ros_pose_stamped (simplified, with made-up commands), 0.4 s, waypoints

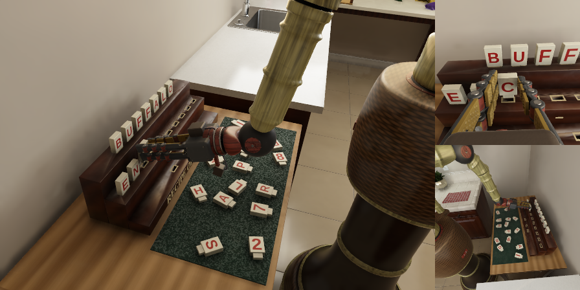R 571 530 149, 89 30 -34, 33 -95 0, 33. Camera 76 970 645, 45 -67 -60, -81 -59 5
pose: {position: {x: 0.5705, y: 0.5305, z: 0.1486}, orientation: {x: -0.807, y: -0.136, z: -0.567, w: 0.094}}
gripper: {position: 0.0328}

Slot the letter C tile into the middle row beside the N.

pose: {position: {x: 0.5722, y: 0.5316, z: 0.1466}, orientation: {x: -0.808, y: -0.136, z: -0.566, w: 0.093}}
gripper: {position: 0.0248}
